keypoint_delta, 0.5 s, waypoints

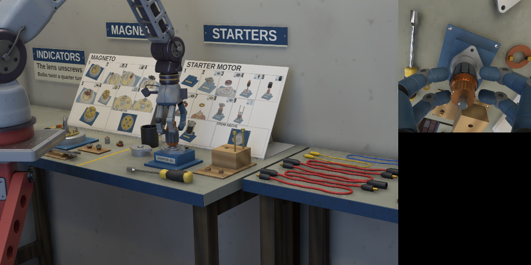R -99 474 1936, 0 100 -3, 30 3 95, 38, tips 18 -27 131, 18 27 131, -18 27 131, -18 -27 131. Base. Camera 573, -1 24 97, 100 4 0

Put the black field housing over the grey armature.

R484442541494499485504499519t500491506i500510506m500510506r500490506 B500500500
